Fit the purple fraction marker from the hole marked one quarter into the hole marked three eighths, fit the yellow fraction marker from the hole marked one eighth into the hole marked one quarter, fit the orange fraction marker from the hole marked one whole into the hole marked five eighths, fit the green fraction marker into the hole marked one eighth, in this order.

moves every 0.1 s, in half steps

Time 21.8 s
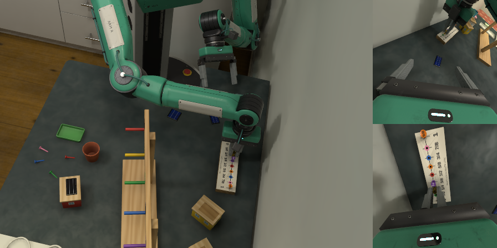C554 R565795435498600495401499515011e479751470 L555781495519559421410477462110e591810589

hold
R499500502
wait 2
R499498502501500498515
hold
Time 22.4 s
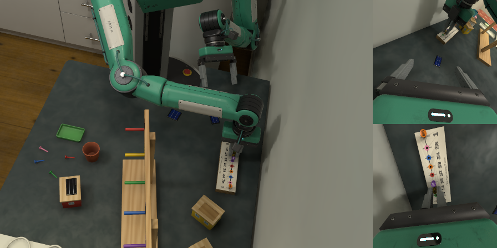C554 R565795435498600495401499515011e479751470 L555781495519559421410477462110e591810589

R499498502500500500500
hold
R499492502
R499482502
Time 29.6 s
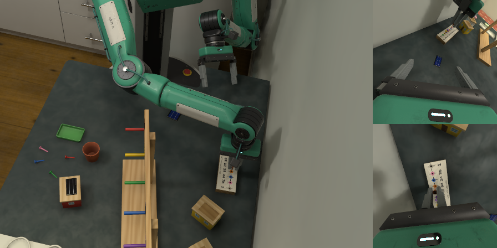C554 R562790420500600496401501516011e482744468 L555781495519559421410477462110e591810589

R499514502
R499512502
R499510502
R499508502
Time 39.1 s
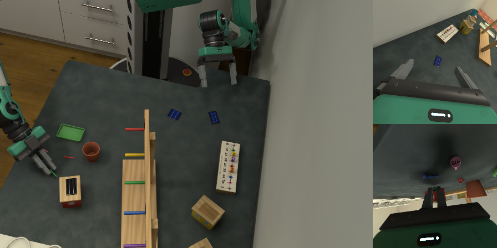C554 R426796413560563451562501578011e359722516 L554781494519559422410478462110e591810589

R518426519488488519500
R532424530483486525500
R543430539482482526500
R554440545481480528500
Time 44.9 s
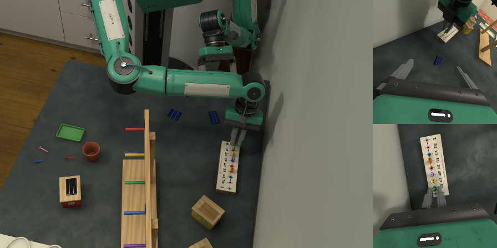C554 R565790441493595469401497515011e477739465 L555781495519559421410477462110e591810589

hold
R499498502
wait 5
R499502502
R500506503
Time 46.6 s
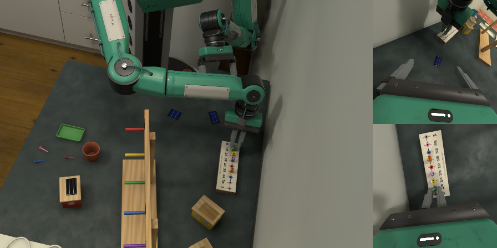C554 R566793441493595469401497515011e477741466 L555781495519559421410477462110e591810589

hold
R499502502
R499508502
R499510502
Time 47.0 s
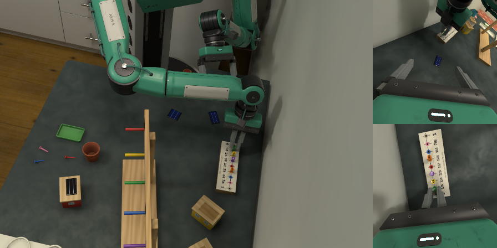C554 R566794441493595469401497515011e477741466 L555781495519559421410477462110e591810589

R499508502
hold
R499500502
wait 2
R499500502502500501515
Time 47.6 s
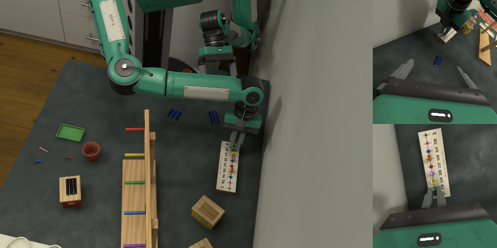C554 R566795441493595469401497515011e477741466 L555781495519559421410477462110e591810589

hold
hold
hold
R499492502
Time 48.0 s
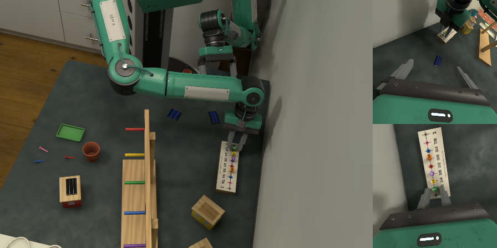C554 R566795441492595470401497515026e478741466 L555781495519559421410477462110e591810589

R499482502
R499466502
R496450502498500499503
R485438506498500499520
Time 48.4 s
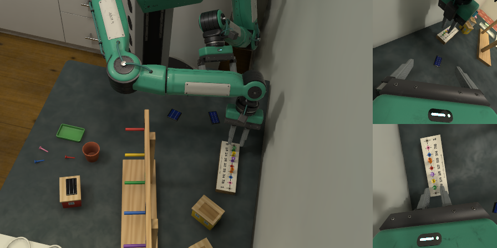C554 R565787441493595469401497515038e477738465 L555781495519559421410477462110e591810589

R467430513
R456428517500500500518
R452434519e460464484
R461448515502500501506e465458486
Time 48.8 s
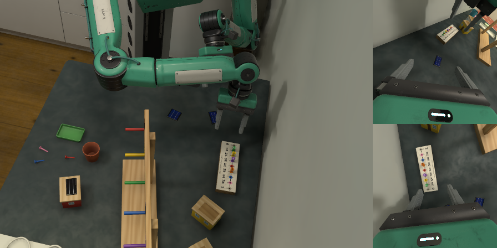C554 R557774444493595469401498515064e469731462 L555781495519559421410477462110e591810589

R473468512e479470491
R485482506
hold
R499496502
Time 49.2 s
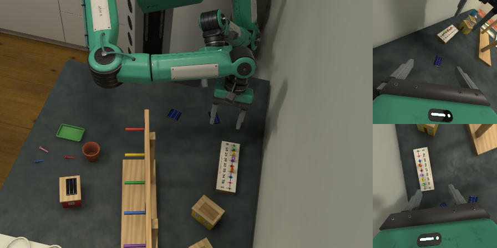C554 R554770445493595470401497515070e466727460 L555781495519559421410477462110e591810589

hold
hold
hold
hold
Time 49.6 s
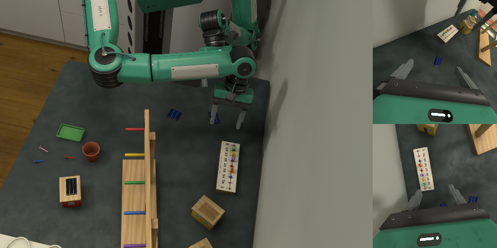C554 R554770445492595470401497515070e466727460 L555781495519559421410477462110e591810589

hold
hold
hold
hold
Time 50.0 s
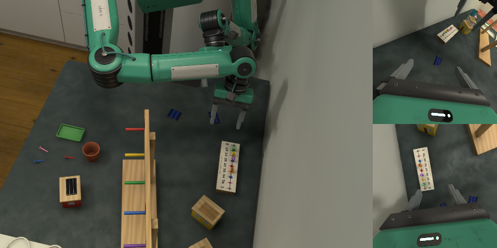C554 R554770445492595470401497515070e466727460 L555781495519559421410477462110e591810589

done
